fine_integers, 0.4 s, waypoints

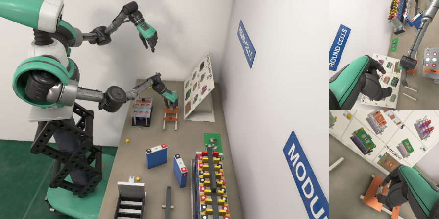R 597 53 843, 0 -1 -100, 97 -26 0, 13, tips 15 27 125, 15 66 126, 7 43 74, -10 40 66, -22 39 60. L 488 154 1189, 22 13 -97, -49 87 0, 24, tips 15 -20 125, 15 -74 126, 7 -44 74, -10 -40 66, -21 -39 59. Base. Camera 322 -1040 1785, 16 74 -65, 98 -20 1
59651,5343,84298,24920,19062,-58,1263,1519,2674,12455,1499,6554,12589,661,4321,7403,-1014,3996,6609,-2160,3869,5998,48763,15412,118913,-7370,27918,1020,2435,1497,-1954,12456,1509,-7385,12588,658,-4393,7389,-1019,-4004,6567,-2123,-3932,5938,0,0,0

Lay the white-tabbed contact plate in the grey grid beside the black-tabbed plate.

59621,5428,83258,24876,19034,72,0,1521,3055,12363,1566,5844,12513,651,4371,7375,-1020,3996,6561,-2134,3865,6006,48777,15411,118948,-7372,27918,1016,2408,1484,-1966,12456,1500,-7362,12588,656,-4335,7339,-1030,-4072,6537,-2068,-3949,5910,14,15,3
